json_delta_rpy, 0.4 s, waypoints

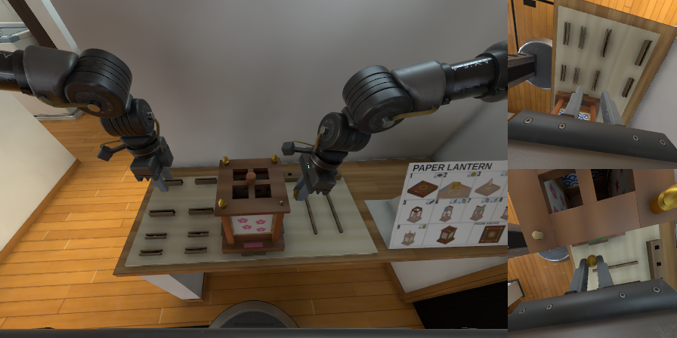R 428 -130 228, -1 24 -97, 100 4 0, 17. L 459 244 238, 0 0 -100, 100 4 0, 32. Base. Head 0 48. Camera 130 -7 657, 67 0 -74, 0 -100 -1

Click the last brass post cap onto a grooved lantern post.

{"right": {"position": {"x": -35.0, "y": 34.9, "z": 89.2}, "rotation": {"roll": 0.0, "pitch": 0.2, "yaw": 0.1}, "grip": 0.00}, "left": {"position": {"x": -0.1, "y": 0.1, "z": -8.3}, "rotation": {"roll": 0.2, "pitch": -0.6, "yaw": 0.5}}, "base": {"forward": 0.1, "left": 0.0, "turn_left": 0.0}}
